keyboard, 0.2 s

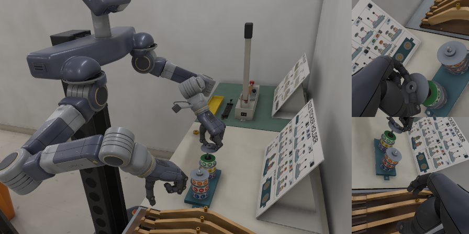R -55 515 563, 0 100 0, 83 0 55, 65, tips 15 7 125, 24 87 125, 6 87 125, -10 40 66, -21 39 60. L 102 560 847, 0 100 1, -69 0 72, 11, tips 18 -27 107, 19 -60 109, 7 -45 63, -10 -43 56, -22 -42 51. Base. Camera 697, -2 45 89, 100 5 0

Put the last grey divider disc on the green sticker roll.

L> a5 s2 x11
